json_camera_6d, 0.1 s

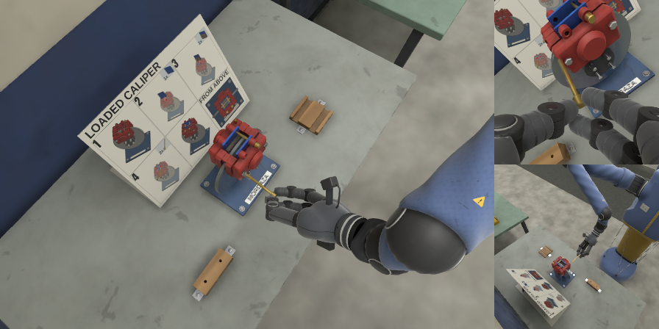R 62 76 730, -59 -19 78, 81 -13 58, 0, tips 0 -10 176, 15 14 178, -15 3 175. Base. Camera 926, -1 -38 -92
{"arm": {"position": [0.062, 0.076, 0.730], "rotation": [0.011, -0.974, -0.226, 0.807, -0.125, 0.577], "gripper": 0.000, "thumb": [0.000, -0.010, 0.176], "index": [0.015, 0.014, 0.178], "middle": [-0.015, 0.003, 0.175]}, "base": [0.000, 0.000, 0.000]}

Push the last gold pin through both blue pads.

{"arm": {"position": [0.075, 0.051, 0.736], "rotation": [-0.096, -0.939, -0.330, 0.807, -0.268, 0.527], "gripper": 0.000, "thumb": [0.000, 0.000, 0.171], "index": [0.015, -0.001, 0.172], "middle": [-0.015, -0.001, 0.173]}, "base": [0.000, 0.000, 0.000]}
